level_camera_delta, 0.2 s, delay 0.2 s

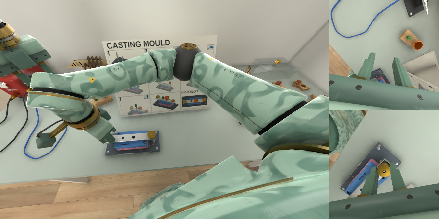R -195 360 146, 1 100 0, -86 1 51, 25. L -362 232 266, 0 100 0, 58 0 81, 38. Base. Camera 431, 0 80 59, 100 0 0

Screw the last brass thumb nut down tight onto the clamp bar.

R500501501500498500510 L500500500 B500500500
